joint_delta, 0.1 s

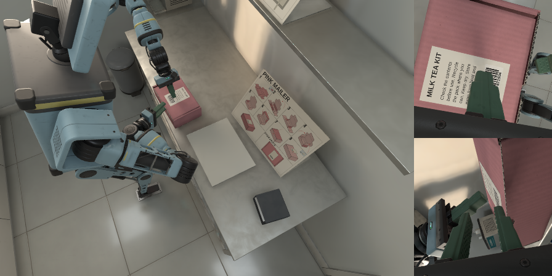R joints 72 27 -124 131 128 90 -168, 317 -15 114, 86 48 -16, -17 -2 -98, 30. L joints 120 28 -124 118 -101 35 7, 392 31 109, 4 -43 -90, -100 -8 -1, 0. Torso joints 454. Base. Camera 235 -677 1071, 19 39 -90, 90 -44 0

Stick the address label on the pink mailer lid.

R500500500500501500500500 L487502500530440508559501 B500500500
